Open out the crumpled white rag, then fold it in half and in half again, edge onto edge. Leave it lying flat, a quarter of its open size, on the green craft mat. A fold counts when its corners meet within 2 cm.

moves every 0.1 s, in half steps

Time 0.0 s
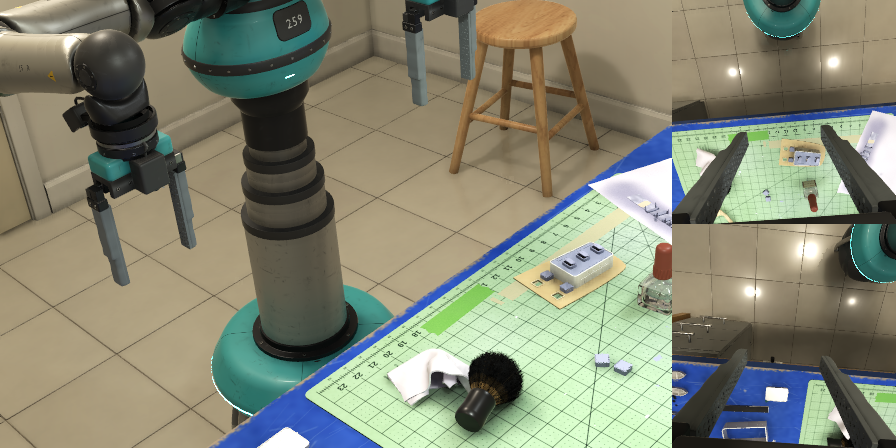C532 R435656494500600499571501570080e385609538 L519643556500600501572499569080e546594617

hold
R505502498 L503504499498504499500
R514506498500502500500 L508510497496510500500
R526510497500504500500 L516516494493518501500
R533512496500504500500 L524522491489526499500
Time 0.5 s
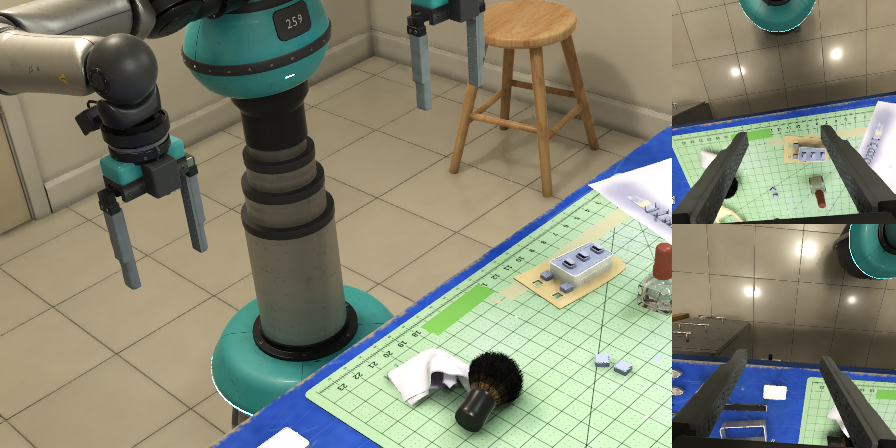C532 R439658493500600499572500569080e387607537 L522646555500600497579502561080e548596619

R541514493500504500500 L527528491487530498500
R548518492500506500500 L528528489487532498500
R553520490500506500500 L528530489487532500500
R555520491500506500500 L528530489487534500500
R555520491500506500500 L528528489487532498500
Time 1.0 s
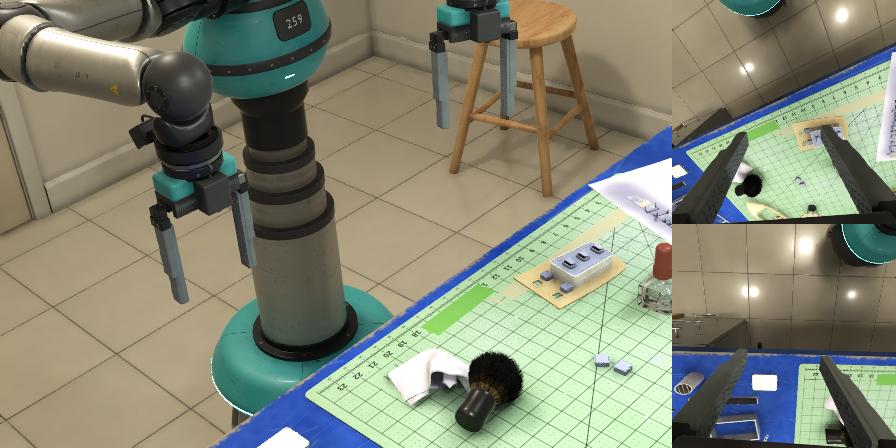C532 R453663491499600500576501565080e397603532 L529654552497599485594508534080e553603624

R555520491498506499500 L527528491487532498500
R555520491498508499500 L525528490487532500500
R558520490500508500500 L527528491487532500500
R558520490501506498500 L528528489487532498500
R555522491501506498500 L525528490487534498500
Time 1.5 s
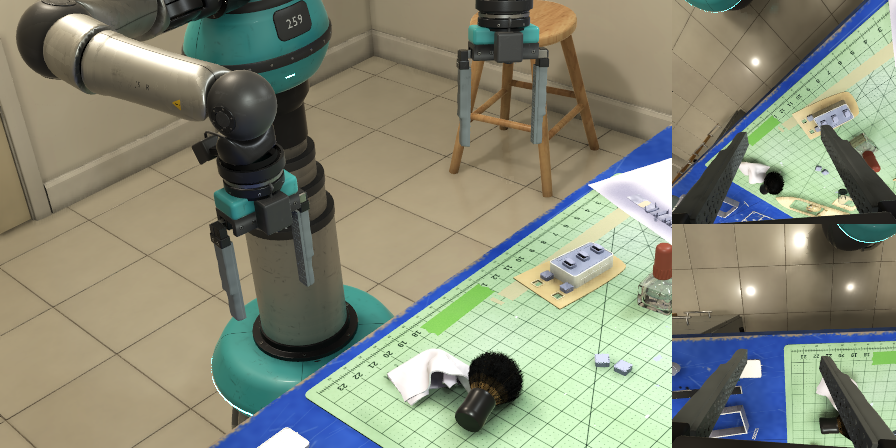C532 R468668488500600500580500560080e412602528 L536661549491596475599510503080e557610630

R555520491498506499500 L525528490485534499500e511522523
R558520490498506499500 L527530491485532499500
R558520490500506500500 L528530493487532498500
R555522491500508500500 L524528491487532498500
R555520491498508499500 L525528490487532500500
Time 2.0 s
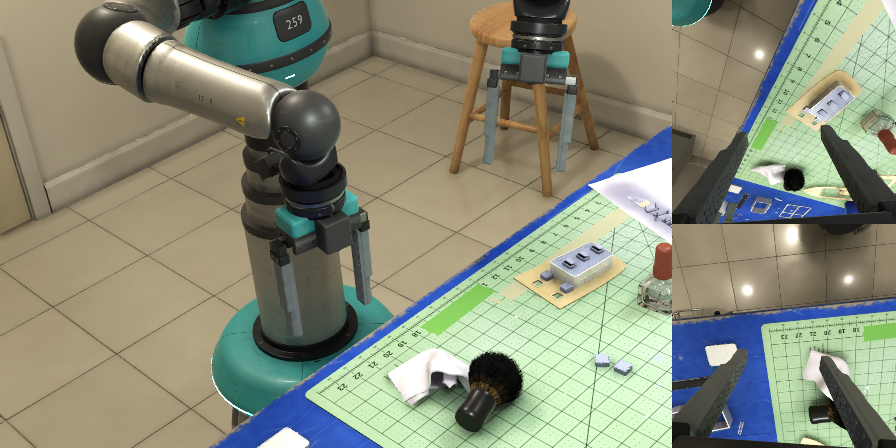C532 R484674486500600500584500555080e428604526 L543669547482593466596508472080e560617634

R555520491498506499500 L525528490487534500500
R553520490500506500500 L526528492487534498500
R551518491500506500500 L524528491487532498500
R542516491 L523526493487532500500
R534514494500504500500 L520524494487530500500
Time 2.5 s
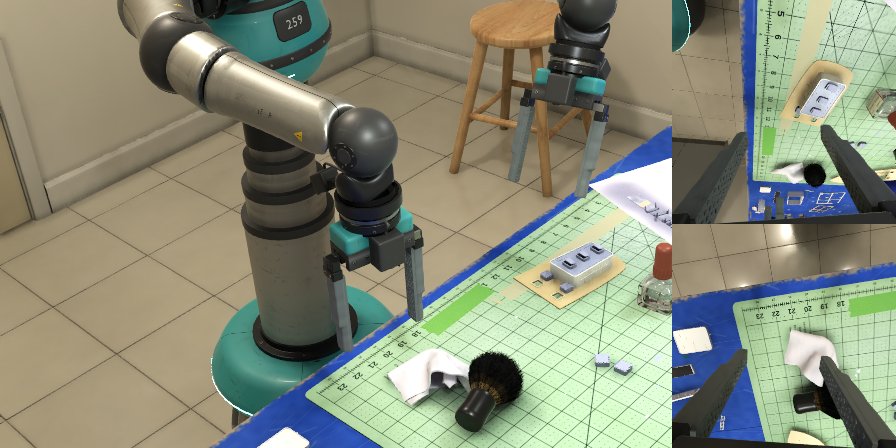C532 R497679484500600500586500550080e445610527 L550677544471588463582503443080e559625635

R527510495 L516520494490524498500
R521506497498502499500 L512514494494516499500
R512504499 L508508497496510500500
hold
hold
